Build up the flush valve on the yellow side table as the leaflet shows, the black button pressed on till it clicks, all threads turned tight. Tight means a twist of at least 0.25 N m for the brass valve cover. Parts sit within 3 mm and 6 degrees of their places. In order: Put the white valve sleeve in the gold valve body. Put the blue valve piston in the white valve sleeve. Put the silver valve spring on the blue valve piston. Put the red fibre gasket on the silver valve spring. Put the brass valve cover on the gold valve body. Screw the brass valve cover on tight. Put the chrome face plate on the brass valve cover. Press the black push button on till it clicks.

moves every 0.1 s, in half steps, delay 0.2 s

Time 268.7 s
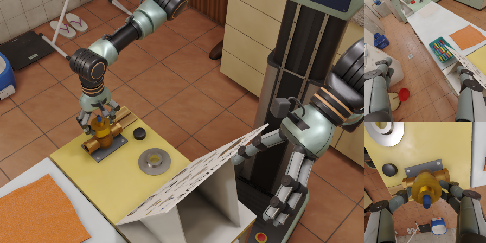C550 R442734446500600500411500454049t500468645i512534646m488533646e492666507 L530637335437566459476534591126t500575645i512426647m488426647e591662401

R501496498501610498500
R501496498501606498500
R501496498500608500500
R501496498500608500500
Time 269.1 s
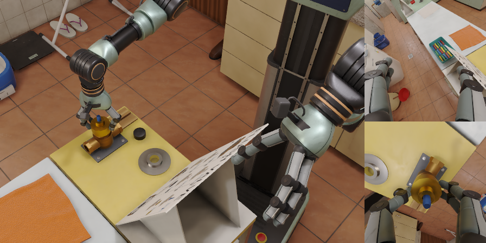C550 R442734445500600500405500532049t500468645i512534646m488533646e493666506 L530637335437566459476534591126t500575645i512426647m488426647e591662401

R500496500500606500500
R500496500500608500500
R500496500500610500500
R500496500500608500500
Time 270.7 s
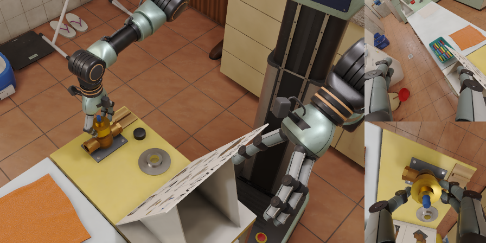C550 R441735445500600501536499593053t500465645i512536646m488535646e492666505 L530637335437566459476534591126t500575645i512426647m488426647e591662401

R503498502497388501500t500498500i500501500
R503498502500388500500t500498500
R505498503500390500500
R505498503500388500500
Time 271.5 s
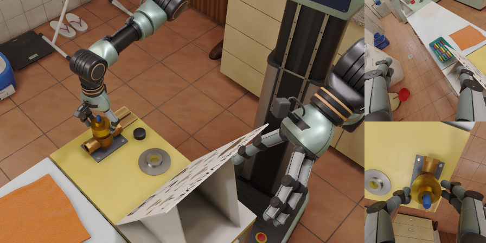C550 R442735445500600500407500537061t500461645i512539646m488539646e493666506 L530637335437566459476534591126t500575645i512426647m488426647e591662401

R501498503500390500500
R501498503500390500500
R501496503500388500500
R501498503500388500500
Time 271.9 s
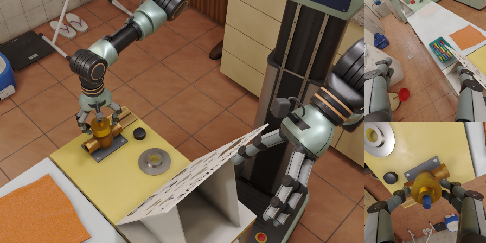C550 R442735446500600500410500457061t500460646i512539646m488539646e493666506 L530637335437566459476534591126t500575645i512426647m488426647e591662401

R502498501498390499500
R500498500498390499500
R500496500499388502500
R500498500499388502500
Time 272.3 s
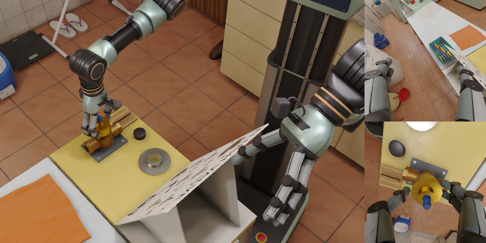C550 R442735446500600500470500405061t500460646i512539646m488539646e492666507 L530637335437566459476534591126t500575645i512426647m488426647e591662401

R502498501500390500500
R500498500500390500500
R500498500500388500500
R502498501499388502500
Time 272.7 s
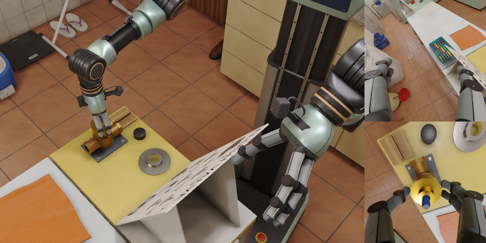C550 R441735446501600500551499414061t500460646i512539646m488539646e492666506 L530637335437566459476534591126t500575645i512426647m488426647e591662401

R503496499499390502500
R503496499500388500500
R501498498500390500500
R503498499499390502500
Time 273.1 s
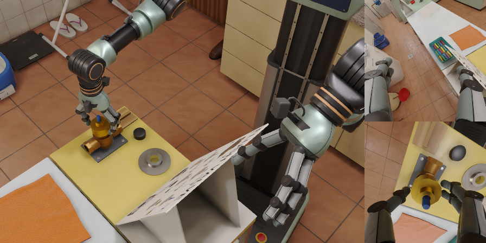C550 R441735445500600500598500479061t500460646i512539646m488539646e492666506 L530637335437566459476534591126t500575645i512426647m488426647e591662401

R504498498499394502500
R503498499500434500500
hold
hold
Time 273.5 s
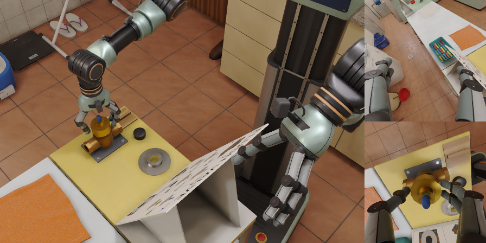C550 R441735445500600500582500557061t500460646i512539646m488539646e492666506 L530637335437566459476534591126t500575645i512426647m488426647e591662401

hold
R502498501500504500500t500505500i500495500m500495500
R502498501500506500500
R502496501499508502500t500505500i500495500
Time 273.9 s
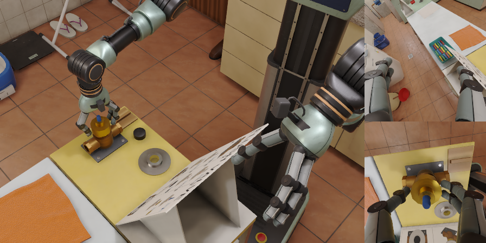C550 R441735445500600500577499564061t500461646i512539646m488539646e492666505 L530637335437566459476534591126t500575645i512426647m488426647e591662401

R502496501499516502500t500501500i500499500m500499500
R502498501500550500500t500513497i500490499m500490499
R502498501500588500500t500526492i500480496m500480496
R503498502500608500500t500535487i500473493m500473493
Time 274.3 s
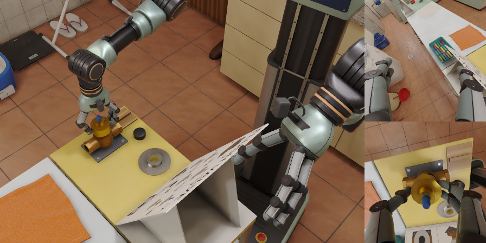C550 R441735445500600500584500554054t500464646i512536647m488536646e492666506 L530637335437566459476534591126t500575645i512426647m488426647e591662401

R503498502500612500500t500530489i500476494m500476494
R503498502500610500500t500528491i500478494
R503498502500612500500t500523493i500481496m500481496
R503498502500614500500t500521495i500483497m500483497
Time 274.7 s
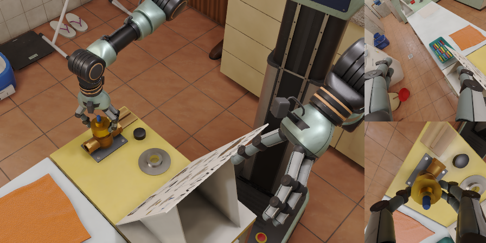C550 R441735446500600500598500480049t500467645i512534646m488534646e492666506 L530637335437566459476534591126t500575645i512426647m488426647e591662401

R503498502500614500500t500519496i500485497m500484497
R504498501500612500500t500518496i500486497m500485497
R502498501500612500500t500517496
R502498501501612498500i500487497m500486497
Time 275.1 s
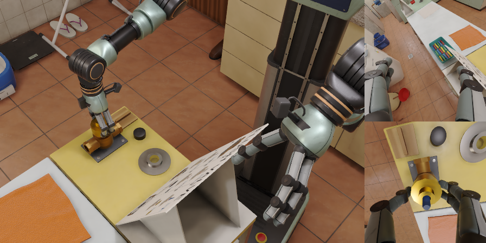C550 R441735446500600499551499414050t500467645i512534647m488534646e492666507 L530637335437566459476534591126t500575645i512426647m488426647e591662401

R502498501501610498500t500516496
R503498499502612501500
R503498499502610501500m500487498 L502498501
R503498502500610500500
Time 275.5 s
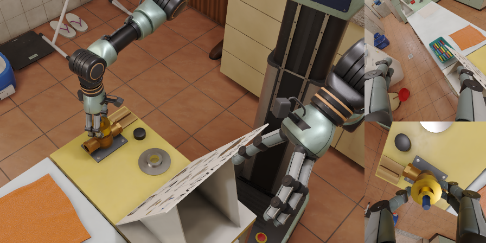C550 R442735446501600500470500404050t500466645i512534647m488534646e492666506 L530637335437566459476534591126t500575645i512426647m488426647e591662401

R503498502500612500500t500518496m500486498
R502498501500612500500
R503498499500612500500
R503498499500610500500
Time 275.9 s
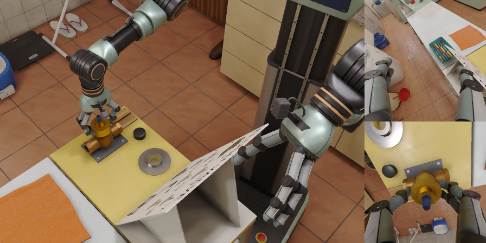C550 R442735445500600500410500457050t500466645i512534646m488534646e493666506 L530637335437566459476534591126t500575645i512426647m488426647e591662401

R502498501500612500500
R502498501500612500500
R502498501500614500500
R502498501500610500500
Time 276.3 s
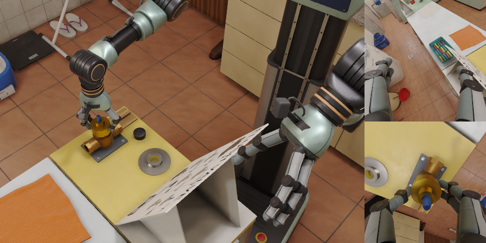C550 R442735445500600500407500538050t500466645i512533646m488534647e493666506 L530637335437566459476534591126t500575645i512426647m488426647e591662401

R502498501500612500500
R502498501500610500500
R502498501500612500500
R502498501500612500500
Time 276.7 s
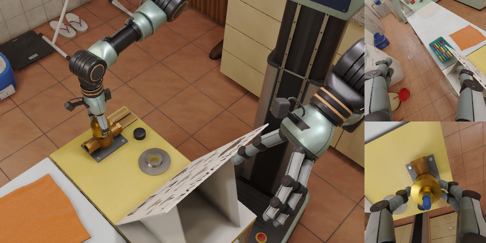C550 R441735445500600500465500594050t500466645i512533646m488534647e493666505 L530637335437566459476534591126t500575645i512426647m488426647e591662401

R502498501500602500500
R502498501500566500500t500517496
R503498499500524500500
hold
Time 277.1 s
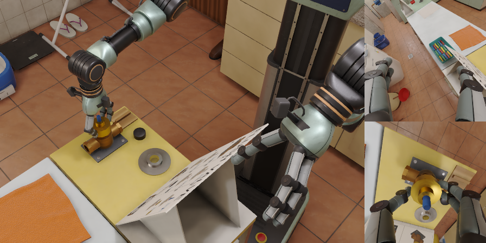C550 R441735445500600500540500592050t500466645i512533646m488534647e492666505 L530637335437566459476534591126t500575645i512426647m488426647e591662401

hold
R504498501500496500500t500513497i500490498m500490498
R504498501500492500500t500504500i500497500m500496500
R504498501500492500500t500499500i500501500m500501500
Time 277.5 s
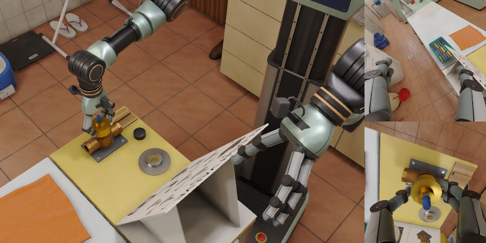C550 R441735445500600500544500590050t500466645i512534646m488534647e492666505 L530637335437566459476534591126t500575645i512426647m488426647e591662401

R503498499499484502500t500498500i500502500m500502500
R504498501499448502500t500497500i500503500m500503500
R504498501500412500500t500497500i500503500m500504500
R502496501500394500500i500503500m500503500
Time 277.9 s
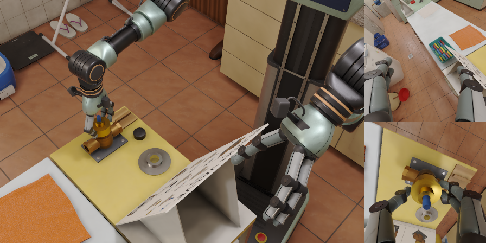C550 R441735445500600500532500595055t500464646i512536647m488536647e492666505 L530637335437566459476534591126t500575645i512426647m488426647e591662401

R502498501500388500500t500498500i500502500
R503498502500386500500i500501500
R503498502500388500500t500499500
R503496502499388502500
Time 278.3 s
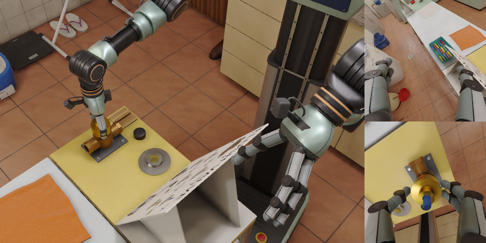C550 R442735445500600500456500590060t500461646i512539647m488539647e493666505 L530637335437566459476534591126t500575645i512426647m488426647e591662401

R502498504499388502500
R502498504500388500500
R502498504500388500500
R503498502500388500500
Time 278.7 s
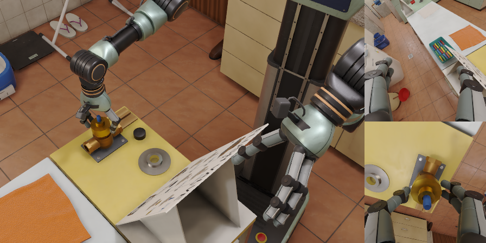C550 R442735445499600500404499528061t500461646i512539647m488539647e493667506 L530637335437566459476534591126t500575645i512426647m488426647e591662401

R503498502500388500500
R502498501500388500500
R501498503500388500500
R501496503500390500500
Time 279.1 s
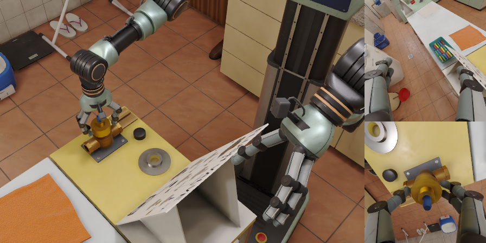C550 R442735445500600500415500448061t500461646i512539647m488539647e493666506 L530637335437566459476534591126t500575645i512426647m488426647e591662401

R501496503500390500500
R500498500500388500500
R500498500500386500500
R500498500500390500500
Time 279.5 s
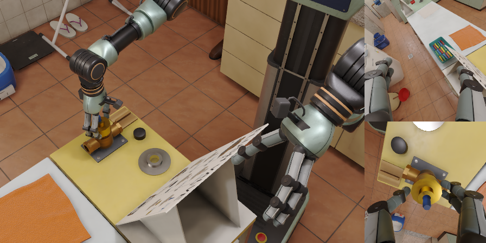C550 R442735446500600500480500402061t500461646i512539647m488539647e492666507 L530637335437566459476534591126t500575645i512426647m488426647e591662401

R502498501500390500500
R500498500500388500500
R500498500500388500500
R501498498500390500500
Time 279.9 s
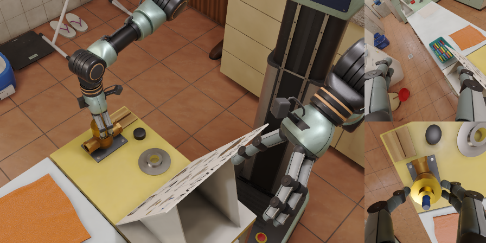C550 R441735446500600500559500419061t500461646i512539647m488539647e492666506 L530637335437566459476534591126t500575645i512426647m488426647e591662401

R503498499500388500500
R503496499500388500500
R503496499499388502500
R501498498497388501500
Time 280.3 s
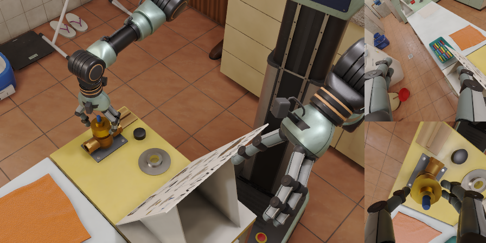C550 R441735445500600501599500489061t500461646i512539647m488539647e492666505 L530637335437566459476534591126t500575645i512426647m488426647e591662401

R503498499500394500500
R503498499500434500500
R503498499500476500500
R502498501500496500500
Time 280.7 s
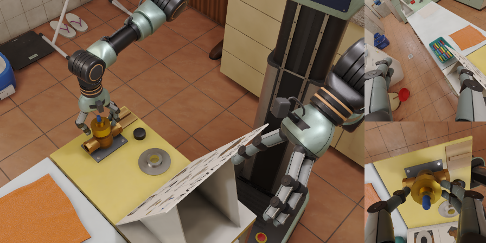C550 R441735445500600500579500561061t500461646i512539647m488539647e492666505 L530637335437566459476534591126t500575645i512426647m488426647e591662401

hold
Rt500504500i500496500m500496500
R502498501500504500500t500505500i500495500m500495500
R502498501500506500500t500505500i500495500m500495500
R502496501500508500500t500501500i500499500m500499500
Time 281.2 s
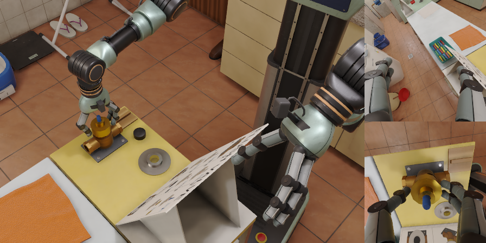C550 R441735445500600500577500564058t500462646i512537647m488538647e492666505 L530637335437566459476534591126t500575645i512426647m488426647e591662401

R502496501500516500500t500513497i500490498m500490498
R502498501500552500500t500526492i500480495m500480495
R502498501500588500500t500535486i500473492m500472492
R503496502500608500500t500531489i500476494m500475494
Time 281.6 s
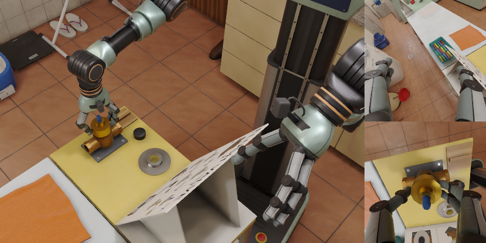C550 R441735445501600500584499555052t500466645i512534646m488535646e492666505 L530637335437566459476534591126t500575645i512426647m488426647e591662401

R503496502500610500500t500529490m500476494
R503496502502610501500t500526492i500479495m500478495
R503496502502610501500t500523494i500481496m500480496
R503496502500612500500t500522494i500482496m500481496
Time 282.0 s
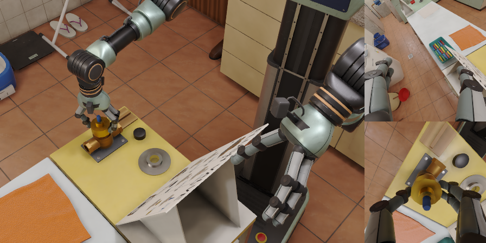C550 R441735446501600500598499479049t500467645i512534646m488534646e492666506 L530637335437566459476534591126t500575645i512426647m488426647e591662401

R503496502499610502500t500521495i500483497m500482497
R503496502502610501500t500521495i500484497m500483497
R503496502500610500500t500520495
R504498501500610500500i500484497m500483497
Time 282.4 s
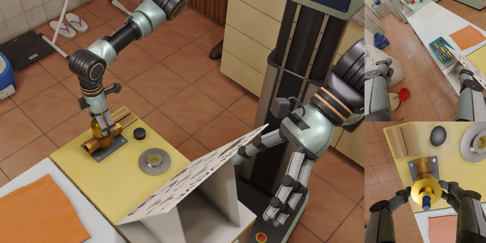C550 R441735446500600500551500414050t500467645i512534646m488534646e492666506 L530637335437566459476534591126t500575645i512426647m488426647e591662401

R504498501500614500500t500519495i500485497m500484497
R503498499500612500500m500485497
R503498499500612500500t500518495i500486497
R503498499500612500500
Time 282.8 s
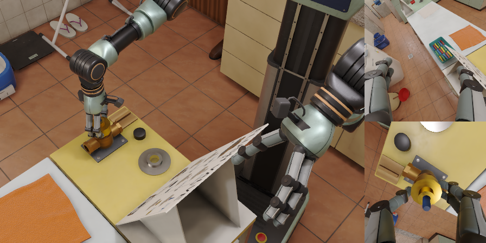C550 R442735446500600499471499404050t500467645i512534646m488534646e492666507 L530637335437566459476534591126t500575645i512426647m488426647e591662401

R503498499501612498500
R503498499501612498500
R503498499500612500500
R502496501500612500500
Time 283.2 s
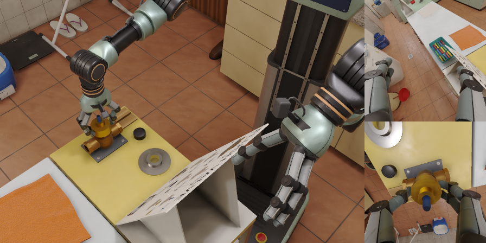C550 R442735445500600500410500457050t500466645i512534646m488534646e493666506 L530637335437566459476534591126t500575645i512426647m488426647e591662401

R502498501500614500500
R502498501500612500500
R503496499500612500500
R502498501500610500500
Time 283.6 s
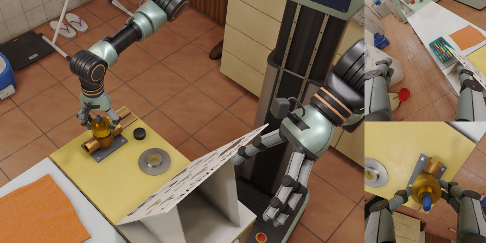C550 R442735445500600500408500538050t500466645i512533646m488534646e493667506 L530637335437566459476534591126t500575645i512426647m488426647e591662401

R502498501500612500500
R502496501500610500500
R502498501500612500500t500520495i500485497m500484497
R502498501500614500500
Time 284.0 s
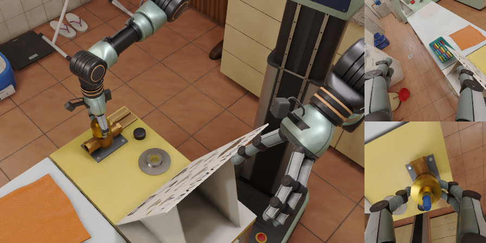C550 R441735445499600500465500594050t500466645i512533646m488534646e493667505 L530637335437566459476534591126t500575645i512426647m488426647e591662401

R502496501500604500500
R502496501500564500500
hold
hold
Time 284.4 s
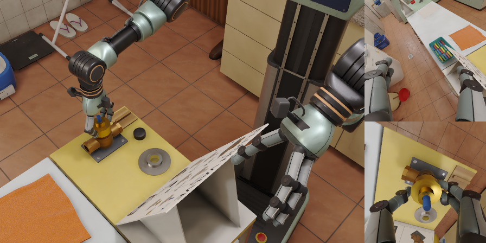C550 R441735445500600501540499592050t500466645i512533646m488534646e492666505 L530637335437566459476534591126t500575645i512426647m488426647e591662401

hold
R503496499500498500500t500510498i500493499m500492499
R503496499500494500500t500500499i500499500m500499500
R504498501499492502500t500498500i500501500m500501500
R504498501499484502500t500497500i500502500m500503500
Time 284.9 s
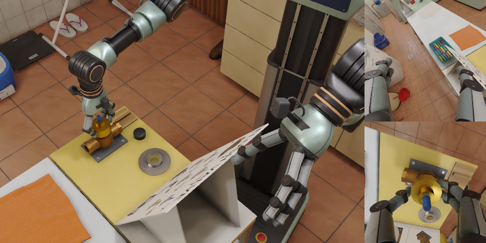C550 R441735445500600501543499590050t500466645i512534646m488534646e492666505 L530637335437566459476534591126t500575645i512426647m488426647e591662401

R503496499498448499500t500497500i500504500m500504500
R503498499500410500500
R502498501500394500500m500502500
R503498502500390500500t500498500
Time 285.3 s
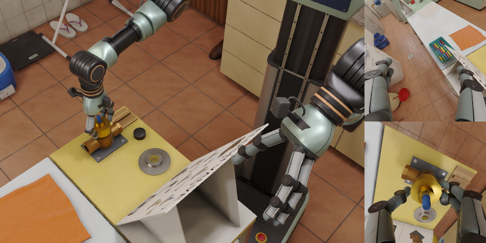C550 R441735445500600500525500597056t500463645i512537646m488537647e493666505 L530637335437566459476534591126t500575645i512426647m488426647e591662401

R503496502500388500500
R505498503500390500500
R505498503500390500500
R503498502499390502500
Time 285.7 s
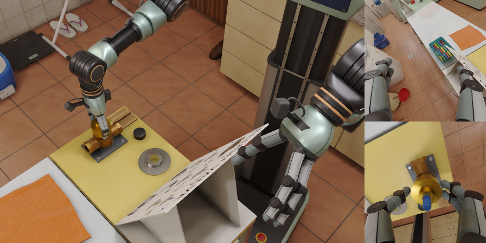C550 R441735445500600500447500585060t500461645i512538646m488538647e493667505 L530637335437566459476534591126t500575645i512426647m488426647e591662401

R502498504498390499500
R502498504500390500500
R501498503500388500500
R503498502500388500500
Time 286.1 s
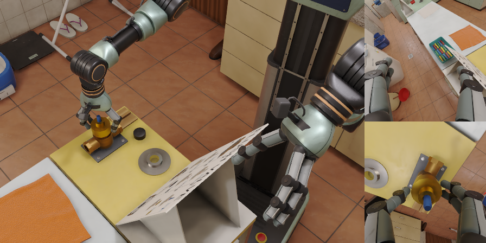C550 R442735445500600500402500519061t500460645i512538646m488538647e493667506 L530637335437566459476534591126t500575645i512426647m488426647e591662401

R501498503500390500500
R501498503500388500500
R502496501500390500500
R502496501500390500500
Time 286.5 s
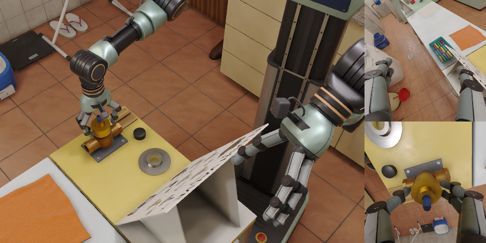C550 R442735446500600500420500440061t500460645i512538646m488538647e493666506 L530637335437566459476534591126t500575645i512426647m488426647e591662401

R502498501500388500500
R500498500500390500500
R500498500498386499500
R500498500498388499500
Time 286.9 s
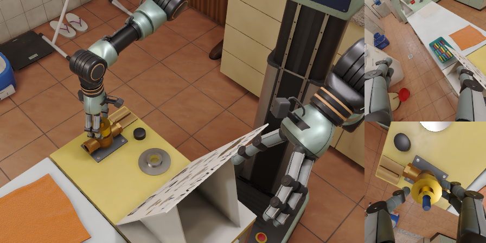C550 R441735446500600500489500401061t500460645i512538646m488538647e492666506 L530637335437566459476534591126t500575645i512426647m488426647e591662401

R500498500499390502500
R500498500499388502500
R503498499500388500500
R503496499500390500500
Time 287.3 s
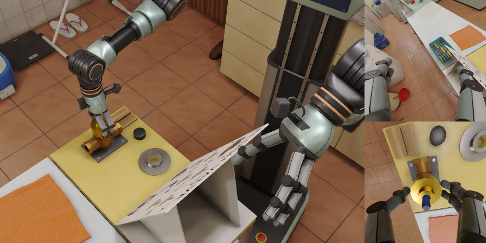C550 R441735446500600500567500425061t500460645i512538646m488538647e492666506 L530637335437566459476534591126t500575645i512426647m488426647e591662401

R503498499500388500500
R501498498499388502500
R503498499499388502500
R503498499500396500500
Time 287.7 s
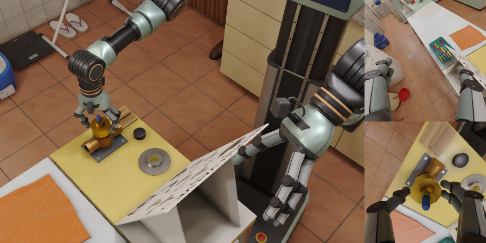C550 R441735445501600500600499498061t500460645i512538646m488538647e492666506 L530637335437566459476534591126t500575645i512426647m488426647e591662401

R503498499500434500500
hold
hold
hold
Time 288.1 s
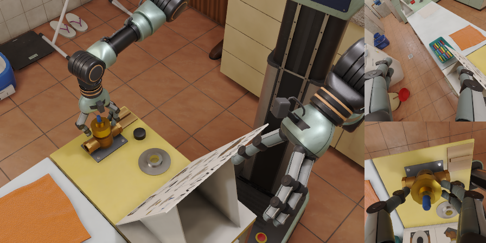C550 R441735445500600500578499563061t500460645i512538646m488538647e492666505 L530637335437566459476534591126t500575645i512426647m488426647e591662401

R503496502500504500500t500505500i500495500m500495500
R503496502500506500500
R502498501500508500500i500495500m500495500
R502498501500516500500t500503500i500498500m500498500
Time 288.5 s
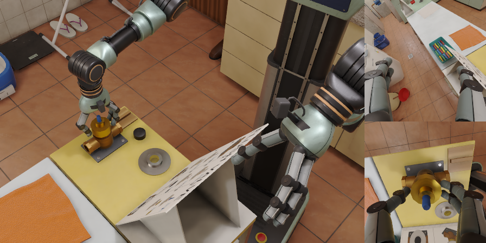C550 R441735445500600500578500563057t500462645i512537646m488537647e492666505 L530637335437566459476534591126t500575645i512426647m488426647e591662401

R502498501500552500500t500516497i500488498m500488498
R501498503500588500500t500529492i500478495m500478495
R501498503500606500500t500535487i500473492m500472492
R502498504502610501500t500530489i500476493m500476493
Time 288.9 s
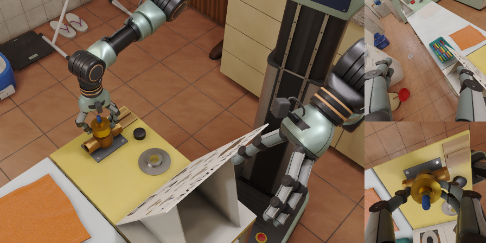C550 R441735445501600500592499539051t500466645i512534646m488534647e492666505 L530637335437566459476534591126t500575645i512426647m488426647e591662401

R502498504502610501500t500528491i500477494m500477494
R503498502500610500500t500524493i500480495m500480495
R503498502500612500500t500521494i500481496m500481496
R505498503500612500500t500520495i500483497m500483497
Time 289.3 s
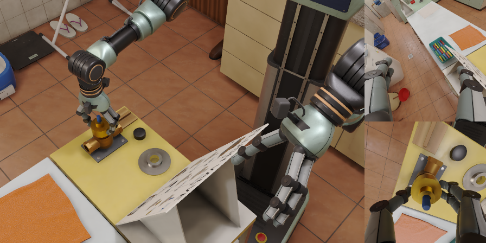C550 R441735445500600500592500460050t500467645i512534646m488533646e492666506 L530637335437566459476534591126t500575645i512426647m488426647e591662401

R505498503500614500500t500519496i500484497m500484497
R503498502500612500500
R503498502500612500500t500519496
R504498501500612500500t500518495i500485497
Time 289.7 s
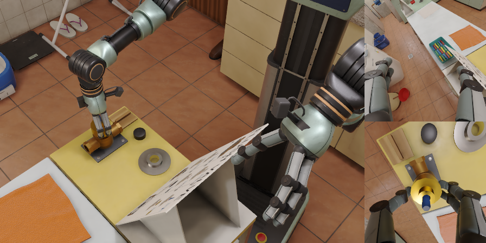C550 R441735446500600500532499405050t500466645i512534646m488534647e492666506 L530637335437566459476534591126t500575645i512426647m488426647e591662401

R504498501500610500500m500485497
R504498501500610500500t500517496
R504498501500614500500
R504498501500612500500
